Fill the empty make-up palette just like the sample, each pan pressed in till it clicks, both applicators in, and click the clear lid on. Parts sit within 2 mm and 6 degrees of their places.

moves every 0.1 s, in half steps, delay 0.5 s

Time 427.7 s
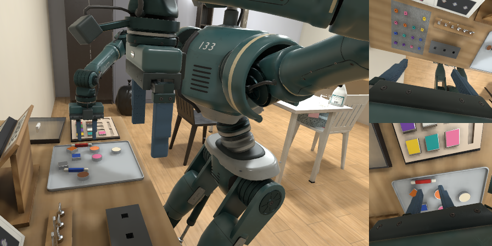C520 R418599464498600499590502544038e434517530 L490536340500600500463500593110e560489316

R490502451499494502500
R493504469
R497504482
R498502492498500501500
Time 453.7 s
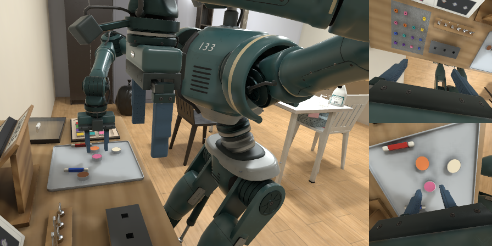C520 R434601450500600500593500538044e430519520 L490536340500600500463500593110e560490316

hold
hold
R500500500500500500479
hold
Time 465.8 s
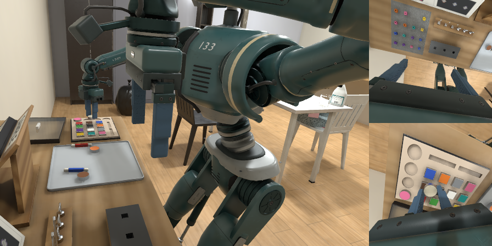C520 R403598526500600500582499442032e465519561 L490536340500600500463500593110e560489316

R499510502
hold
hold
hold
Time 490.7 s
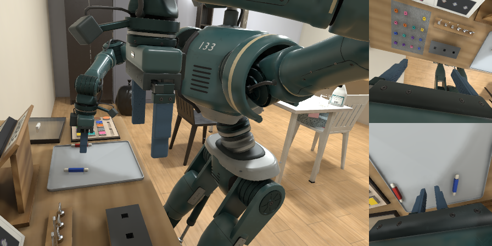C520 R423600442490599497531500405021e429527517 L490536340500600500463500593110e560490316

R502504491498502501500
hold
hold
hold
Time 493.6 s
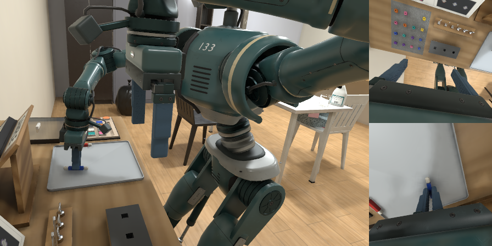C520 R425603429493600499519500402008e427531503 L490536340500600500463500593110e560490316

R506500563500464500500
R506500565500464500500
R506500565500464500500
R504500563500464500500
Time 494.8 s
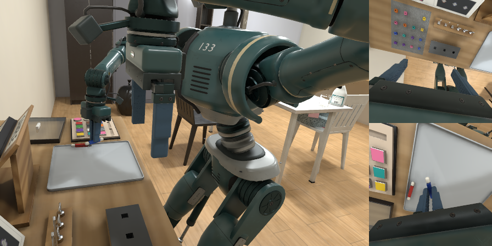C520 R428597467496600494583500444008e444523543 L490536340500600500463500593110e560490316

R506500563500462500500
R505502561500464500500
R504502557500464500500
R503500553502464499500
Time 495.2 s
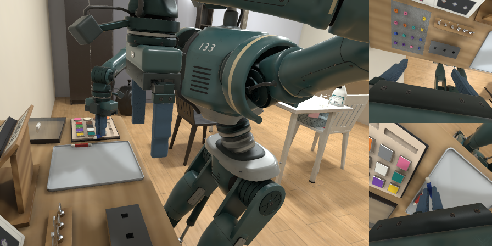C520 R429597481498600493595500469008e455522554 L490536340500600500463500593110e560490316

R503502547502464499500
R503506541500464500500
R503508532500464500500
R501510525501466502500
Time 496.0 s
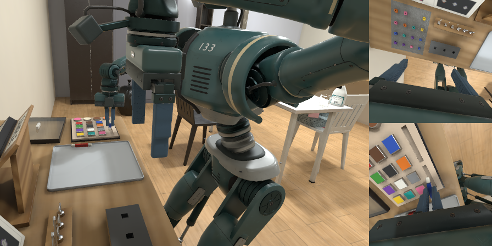C520 R431598505502600493597499524008e473519565 L490536340500600500463500593110e560490316

hold
hold
hold
R500506500
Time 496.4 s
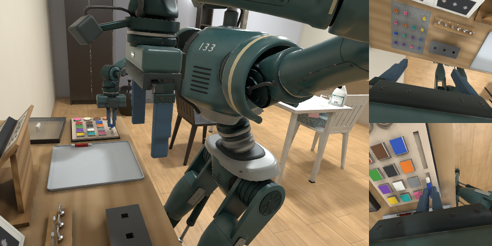C520 R431601508503600494592500538008e474519565 L490536340500600500463500593110e560490316

R501514502
R499514502
R498512501
R500510500
R500510500
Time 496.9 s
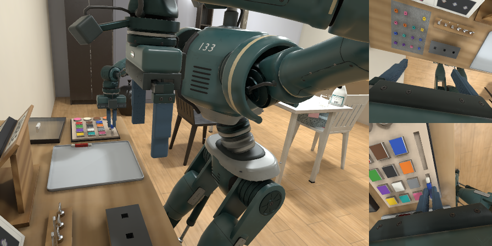C520 R431601508503600494592500539008e474519565 L490536340500600500463500593110e560490316

R500508500
R500506500
R500504500
R500504500
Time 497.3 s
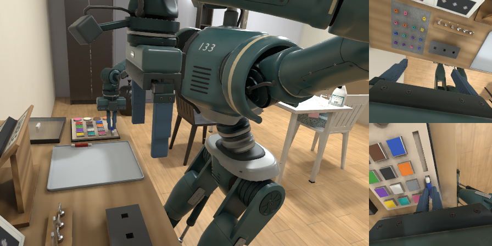C520 R431604508503600494592500539008e473520565 L490536340500600500463500593110e560490316

hold
hold
R502502499
R502500499498500499510
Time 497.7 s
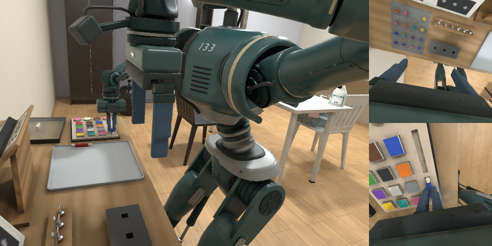C520 R431606508503600494592500539008e472520564 L490536340500600500463500593110e560490316

R500500500499500498507
R500500500500500500500
hold
R500498500
R500488500
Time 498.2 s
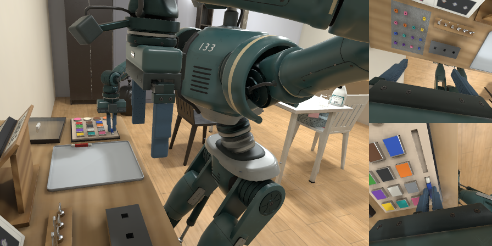C520 R431606508503600494592500539010e473520564 L490536340500600500463500593110e560490316

R499478498500498500505
R495474489500490500500
R490476480500480500500
R485484471502472501500
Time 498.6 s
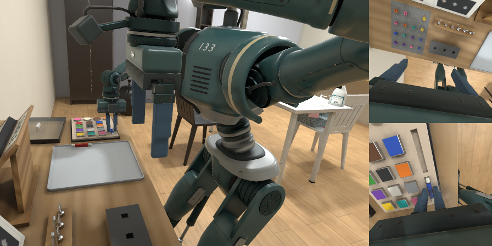C520 R431606508503600494592500539015e473520564 L490536340500600500463500593110e560490316

R482492468502466501500
R481498464500464500500
R481500464500464500500e454502476
R481500464501464502500e455498475
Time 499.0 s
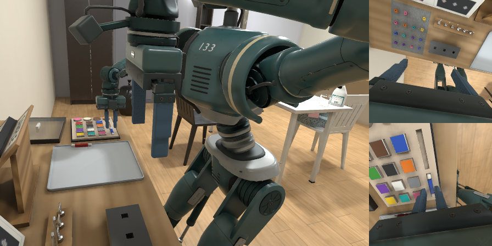C520 R430601506503600494589500546020e472520564 L490536340500600500463500593110e560490316

R481500464501464504500
R483500463501464502500
R481500464501464502500
R481500464501464502500
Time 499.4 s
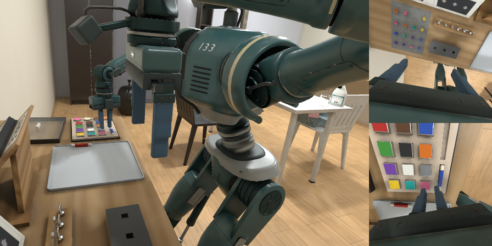C520 R426600498504600496574500568020e463521560 L490536340500600500463500593110e560489316

R483500463501464502500
R484500465501464502500
R484500467501464502500
R485498469501466502500
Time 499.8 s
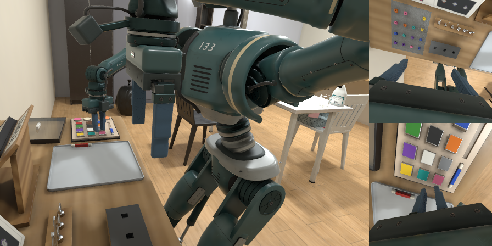C520 R422600490504600497552500585020e454521554 L490536340500600500463500593110e560489316

R486500473501466502500
R486500475501464502500
R487500477501464502500e482496480
R490500480499464502500e484494480
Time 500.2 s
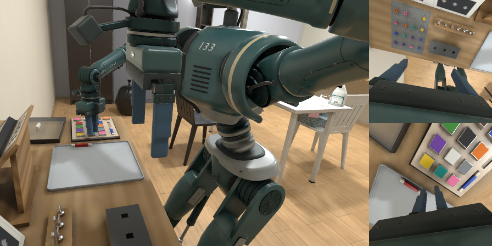C520 R418600482503600499527500596020e447522547 L490536340500600500463500593110e560489316

R491502482499464502500
R491502484499464502500
R494502485501466502500
R494504487500478500500
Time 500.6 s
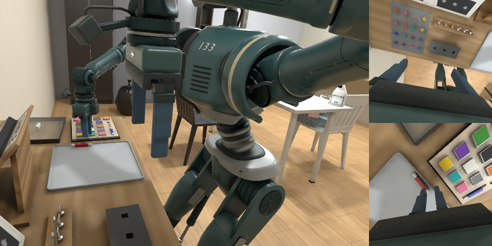C520 R415600476502600500500500600020e442522542 L490536340500600500463500593110e560489316

R495506491500490500500
R496504495
R499502496
hold
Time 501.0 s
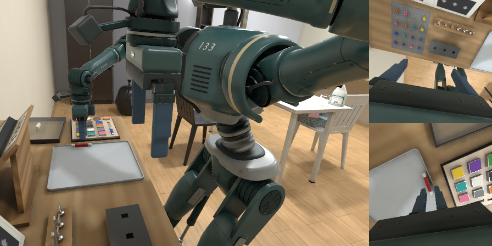C520 R413600473500600500473500596020e440521538 L490536340500600500463500593110e560489316

hold
hold
hold
hold
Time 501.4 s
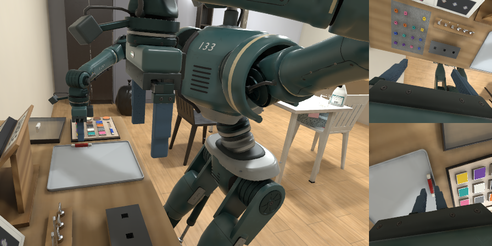C520 R413601471500600500468500595020e439522537 L490536340500600500463500593110e560489316

R499500502
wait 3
R503514503500502500500
R504526505
R502526506500502500500
R501520502
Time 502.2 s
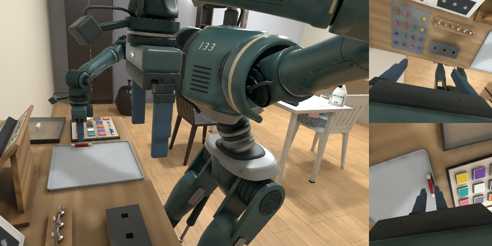C520 R413601471500600500468500595020e439522537 L490536340500600500463500593110e560489316

R500512500
R499506498
hold
R500502500
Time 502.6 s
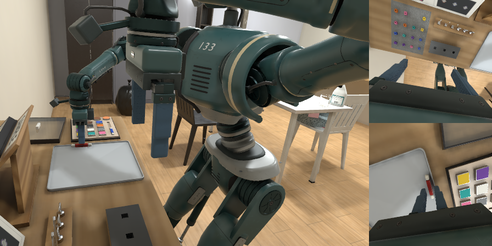C520 R413605472500600500470500595020e439523537 L490536340500600500463500593110e560489316

R500500500500500500479
hold
hold
hold
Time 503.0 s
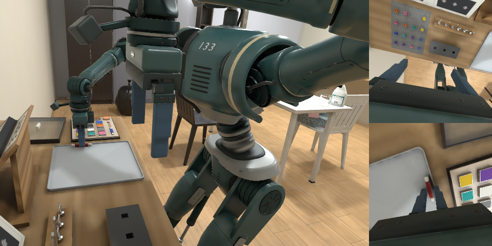C520 R413607472500600500470500595020e439524537 L490536340500600500463500593110e560489316

hold
hold
R500488500
R501476502500502500500
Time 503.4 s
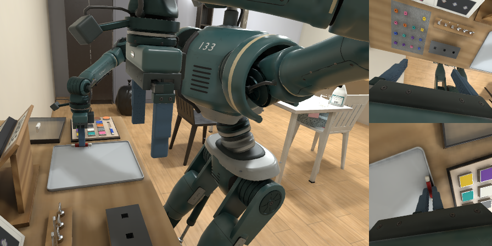C520 R413607472500600500470500595009e439524537 L490536340500600500463500593110e560489316

R501466510500510500500
R504464520500520500500
R507472533500528500500
R509482545500534500500
R509490552500536500500
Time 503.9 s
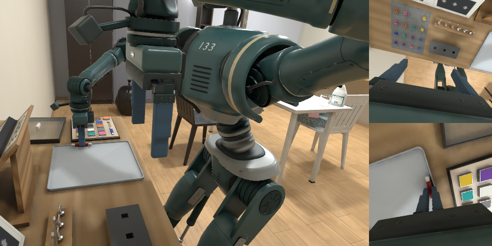C520 R413605472500600500470500595008e439523537 L490536340500600500463500593110e560489316

R509496554500534500500
R510500555499534498500
R510502557501536498500
R512502555502536499500
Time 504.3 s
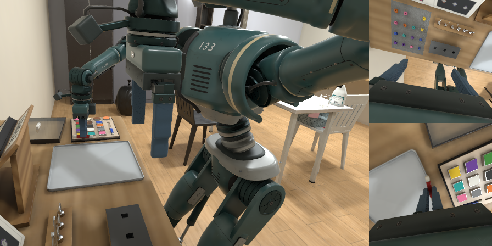C520 R414598478500600500486500599008e445521544 L490536340500600500463500593110e560489316

R512500555500536500500
R510500555500534500500
R510500555500534500500
R509500554502536499500
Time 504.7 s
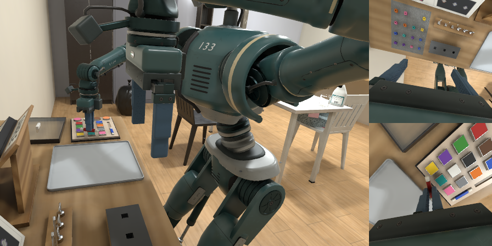C520 R416597490500600499514501599008e453521553 L490536340500600500463500593110e560489316

R509500554502536499500
R509500554500534500500
R511500551500534500500
R509500545500536500500
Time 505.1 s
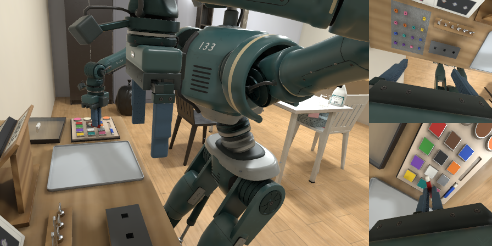C520 R418598502500600500540500592008e463520560 L490536340500600500463500593110e560489316

R506502542500536500500
R505504538500534500500
R506506534500534500500e524504505
R505508526500536500500e520504505
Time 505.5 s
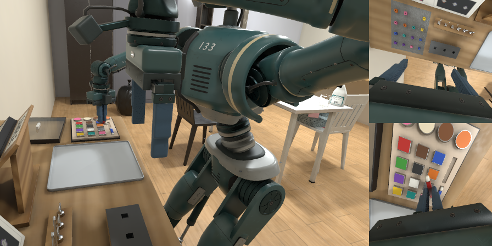C520 R421597514500600500563500578008e472519564 L490536340500600500463500593110e560489316

R504510520500534500500e511502503
R501512512500522500500e504500499
R502512508500510500500e499500498
R501508504e499500498
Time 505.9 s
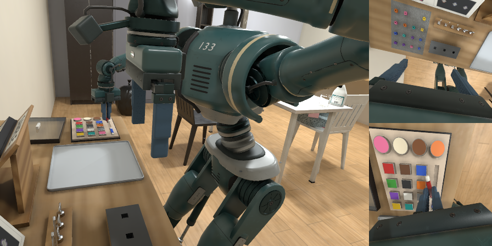C520 R422598523500600500581500558008e479519567 L490536340500600500463500593110e560490316

Re499500498
hold
hold
hold
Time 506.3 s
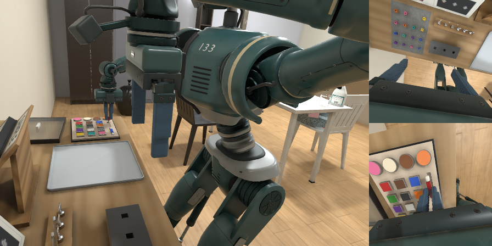C520 R423600527500600500592500540008e480519567 L490536340500600500463500593110e560490316

R500506500500502500500
R500512500
R500514500500502500500
R500512500
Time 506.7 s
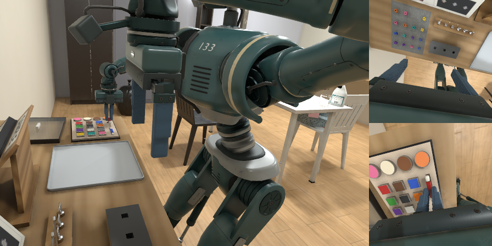C520 R423601527500600500592500540008e480519567 L490536340500600500463500593110e560490316

R502510499
R502510499
R500508500
R500508500
R500510500
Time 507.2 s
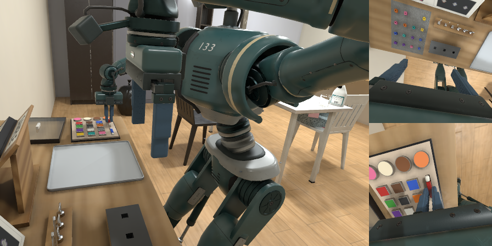C520 R423603527500600500592500538008e479519567 L490536340500600500463500593110e560490316

R500512500
hold
hold
hold
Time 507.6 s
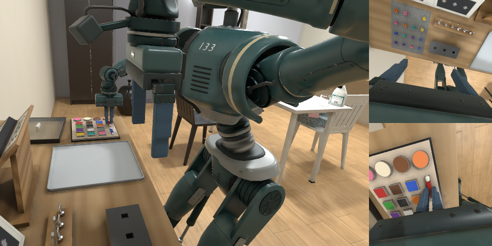C520 R423605527500600500592500538008e479519567 L490536340500600500463500593110e560490316

R500504500
R500502500498500499510
R500500500498500499507
hold
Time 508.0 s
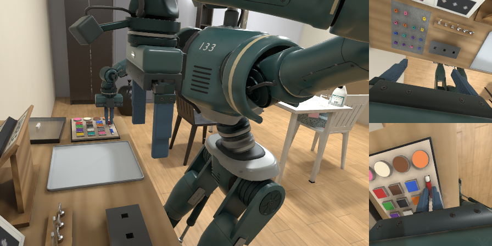C520 R423605527499600501593500538008e478519567 L490536340500600500463500593110e560490316

R500500500500500500500
R500498500
R500488500
R498476499500500500510
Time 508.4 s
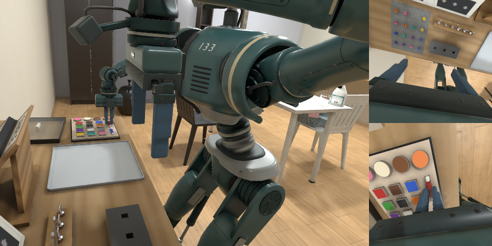C520 R423605527500600500593500538015e478519567 L490536340500600500463500593110e560490316

R481464491
R457460479500502500500
R430474468
R413490458500502500500
R406498454500504500500
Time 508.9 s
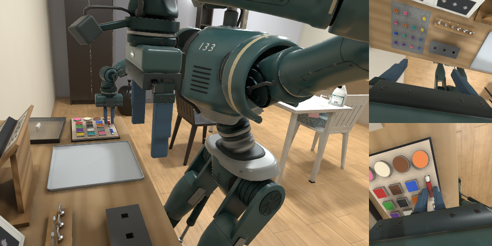C520 R423604527500600500593500538016e479519567 L490536340500600500463500593110e560490316

R406500456500504500500e412498446 Le500498500
R406500456500504500500
R404498455
R408502456501502502500
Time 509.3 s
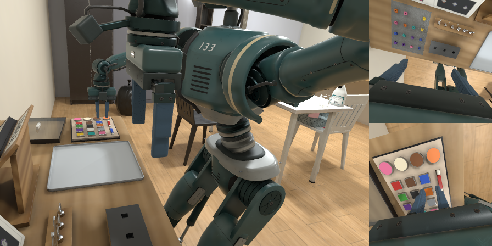C520 R411597522500600500593500537025e467520562 L490536340500600500463500593110e560490316

R408500456501504502500
R413500458
R421500463500502500500
R435502471501504502500
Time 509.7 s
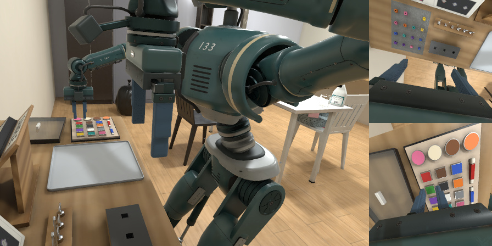C520 R391597512501600500594499534025e448520548 L490536340500600500463500593110e560489316

R450502477
R466502485
R481502491
R489500497
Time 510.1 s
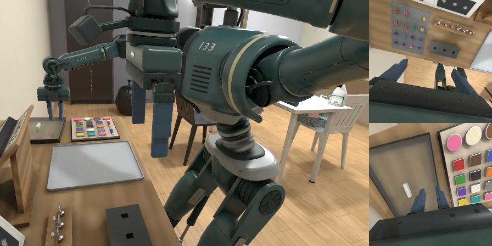C520 R371597502501600500595499532025e435523530 L490536340500600500463500593110e560489316

hold
R498500501500502500500
hold
R500500500500500500500
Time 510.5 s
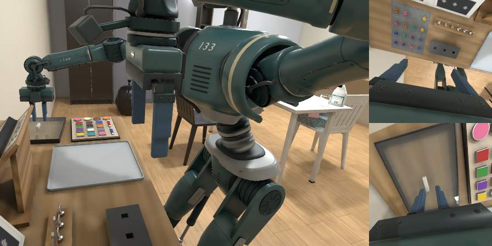C520 R361597497500600500595500531025e430525520 L490536340500600500463500593110e560489316

hold
hold
R498504507
R496508509
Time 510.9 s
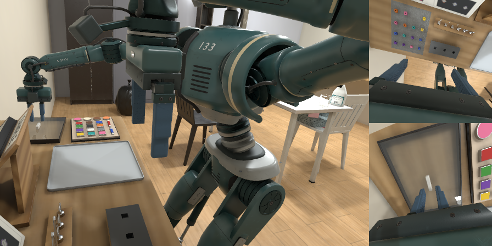C520 R360597497500600500595500530025e430525519 L490536340500600500463500593110e560489316

R498514507
R501520502
R500524500
R499526498
R499520498
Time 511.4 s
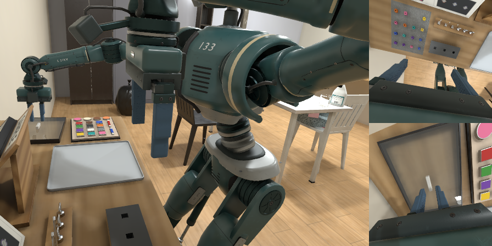C520 R360598498500600500595500530025e430525519 L490536340500600500463500593110e560489316

R500514500
hold
hold
R500500500500500500474
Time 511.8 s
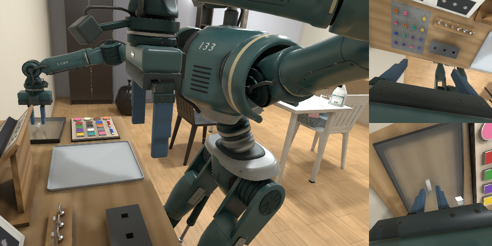C520 R360602498500600500595500530025e430528517 L490536340500600500463500593110e560489316

hold
hold
hold
hold
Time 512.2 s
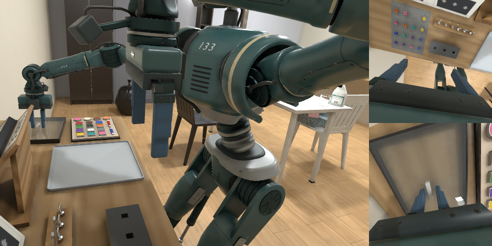C520 R360605498500600500595500530025e430529517 L490536340500600500463500593110e560489316

hold
hold
hold
R500488500
